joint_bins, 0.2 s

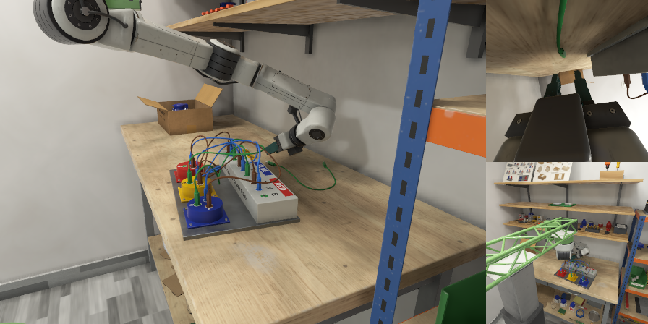R joints -30 76 111 50 -52 -108 44, 847 207 60, -31 79 -52, -93 -36 0, 30. Torso joints 553. Base. Camera 459 -776 387, 26 91 -33, 96 -28 -1

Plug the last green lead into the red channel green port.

128 127 128 127 128 128 128 80 128 128 128 128
